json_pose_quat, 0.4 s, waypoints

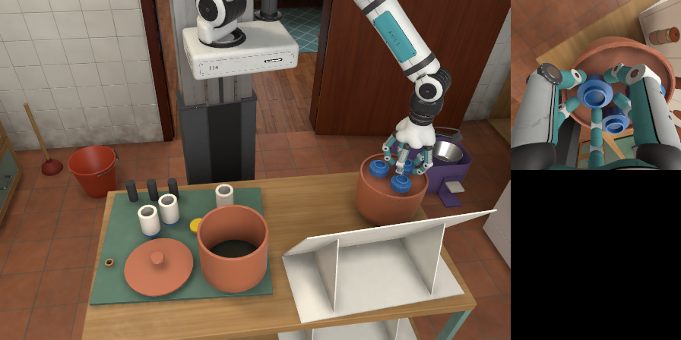R 542 406 158, 0 0 -100, 0 -100 0, 53, tips 0 -35 146, 32 -13 146, 23 25 147, -19 28 146, -34 -8 147. Base. Camera 1265 -246 922, -71 21 -67, 28 96 1
{"arm": {"position": [0.542, 0.406, 0.158], "rotation": [0.001, 1.000, 0.001, -0.001], "gripper": 0.053, "thumb": [0.000, -0.035, 0.146], "index": [0.032, -0.013, 0.146], "middle": [0.023, 0.025, 0.147], "ring": [-0.019, 0.028, 0.146], "little": [-0.034, -0.008, 0.147]}, "base": [0.000, 0.000, 0.000]}

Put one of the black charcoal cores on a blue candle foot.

{"arm": {"position": [0.540, 0.399, 0.178], "gripper": 0.056, "thumb": [0.000, -0.036, 0.146], "index": [0.033, -0.012, 0.146], "middle": [0.022, 0.029, 0.147], "ring": [-0.022, 0.029, 0.146], "little": [-0.035, -0.010, 0.147]}}
